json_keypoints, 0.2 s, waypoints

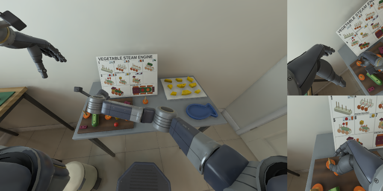R 497 324 91, 17 62 -77, 96 -27 0, 15, tips 15 26 124, 15 69 126, 7 43 74, -10 40 66, -21 39 60. L 451 386 358, 0 0 -100, -100 0 0, 96, tips 15 12 123, 21 -106 124, 4 -106 125, -13 -107 122, -28 -104 102. Base. Camera 111 5 578, 66 2 -75, 3 -100 0
{"right": {"points": [475.9, 249.7, 182.8, 479.7, 328.9, 90.9, 513.8, 319.2, 90.8], "thumb": [14.7, 25.6, 124.4], "index": [14.7, 68.6, 125.7], "middle": [6.6, 43.5, 73.9], "ring": [-9.8, 40.3, 66.3], "little": [-21.4, 38.7, 59.9]}, "left": {"points": [451.5, 386.5, 478.1, 393.2, 386.4, 358.3, 509.2, 386.4, 358.0], "thumb": [15.1, 12.0, 123.1], "index": [21.1, -105.7, 124.2], "middle": [4.0, -106.2, 125.3], "ring": [-12.5, -106.9, 121.5], "little": [-28.1, -104.4, 102.2]}, "base": [0.0, 0.0, 0.000]}

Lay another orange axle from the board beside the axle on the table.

{"right": {"points": [469.3, 250.0, 168.7, 481.7, 328.3, 76.9, 514.1, 315.6, 77.0], "thumb": [14.8, 25.6, 124.4], "index": [14.6, 68.3, 125.6], "middle": [6.5, 43.8, 73.3], "ring": [-9.9, 40.5, 65.8], "little": [-21.2, 38.6, 60.0]}, "left": {"points": [452.0, 386.3, 477.8, 393.9, 386.4, 357.9, 509.9, 386.3, 357.7]}, "base": [-0.2, -0.4, 0.000]}
